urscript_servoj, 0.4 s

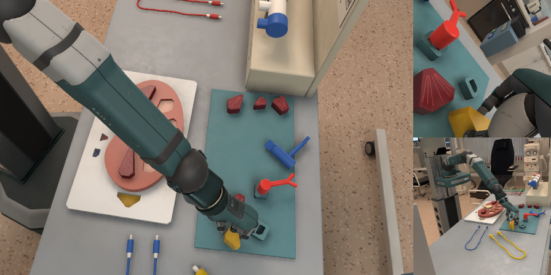R joints 6 71 60 9 -24, 802 -77 898, 6 -25 -97, 98 22 1, 13, tips 16 28 124, 15 66 125, 7 45 64. Torso joints 752. Camera 779 -253 1664, -15 42 -90, 90 44 5
servoj([0.1035, 1.2465, 1.0429, 0.1567, -0.4103])
rq_move(221)
set_thumb([0.016, 0.028, 0.124])
set_index([0.015, 0.066, 0.125])
set_middle([0.007, 0.045, 0.064])
set_torso([0.752])

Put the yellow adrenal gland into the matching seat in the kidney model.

servoj([0.0866, 1.2153, 1.1639, -0.0338, -0.7379])
rq_move(255)
set_thumb([0.016, 0.035, 0.122])
set_index([0.016, 0.059, 0.123])
set_middle([0.007, 0.045, 0.063])
